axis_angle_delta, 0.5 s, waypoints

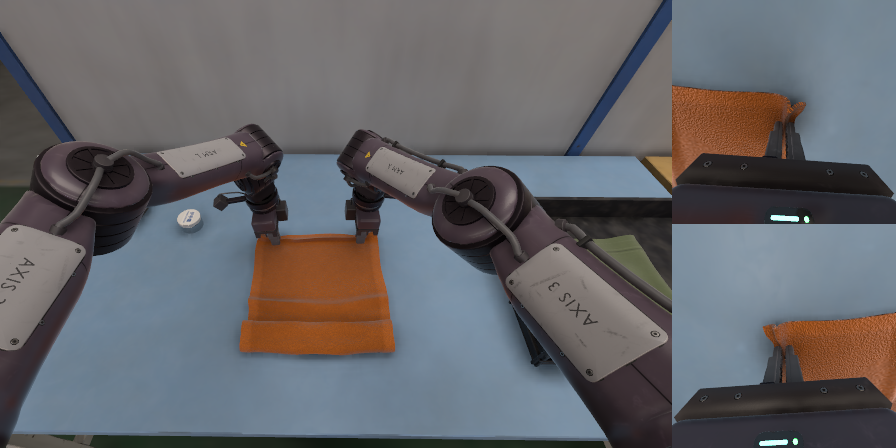R 641 -59 16, 0 7 -100, -100 -6 -1, 5. L 636 148 16, 1 -6 -100, 100 5 1, 5. Base. Head 0 49. Camera 133 1 647, 66 0 -75, 0 -100 0

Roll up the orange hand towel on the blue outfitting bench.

right position: 0.3 0.0 1.2; rotation: -0.50 -0.74 -0.45 1.0; gripper: 0.6
left position: 0.2 0.1 1.1; rotation: -0.02 -0.99 -0.10 1.2; gripper: 0.6
base: 0.0 0.0 0.0
